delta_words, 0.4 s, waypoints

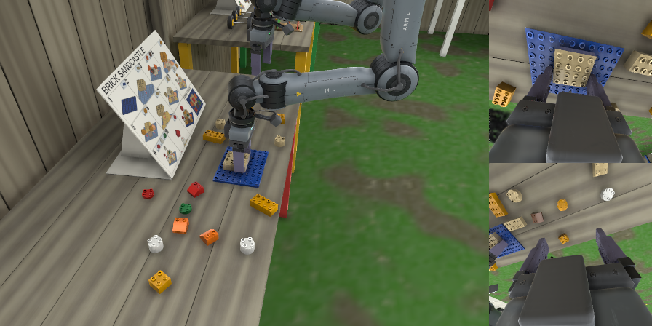R 56 491 1140, 0 100 0, 37 0 93, 94. L -6 632 820, 0 100 0, 22 0 98, 69. Base. Camera 660, 0 62 79, 100 0 0

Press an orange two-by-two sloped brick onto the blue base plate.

R right 0 L left 4 up 23 near 7 cw 2 close 21 B500500500
